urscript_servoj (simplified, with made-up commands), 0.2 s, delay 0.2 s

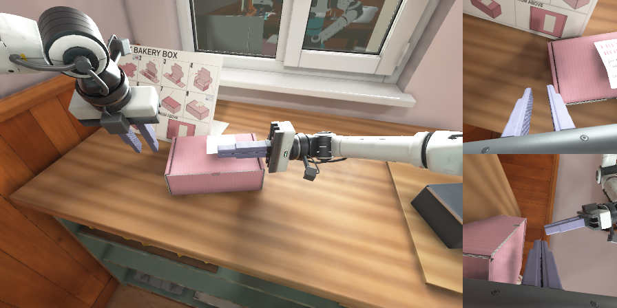R joints 85 34 -118 68 -154 -62 -34, 546 -21 123, 1 100 0, 1 0 100, 0. L joints 118 35 -110 101 -89 72 -115, 548 155 152, 39 0 -92, -1 -100 0, 27. Torso joints 299. Base. Camera 153 -6 456, 75 -7 -66, -9 -100 0
right: servoj([1.4810, 0.6007, -2.0586, 1.1812, -2.6861, -1.0890, -0.5918])
right: rq_move(254)
left: servoj([2.0589, 0.6184, -1.9269, 1.7715, -1.5576, 1.2576, -2.0116])
left: rq_move(200)
set_torso([0.299])
set_base([0.000, 0.000, 0.0000])

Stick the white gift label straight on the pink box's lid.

right: servoj([1.5012, 0.5813, -2.1051, 1.1711, -2.6404, -1.0884, -0.5690])
right: rq_move(255)
left: servoj([1.9494, 0.1996, -1.8771, 1.2349, -1.4208, 1.3059, -2.1385])
set_torso([0.297])
set_base([0.000, 0.000, -0.0002])
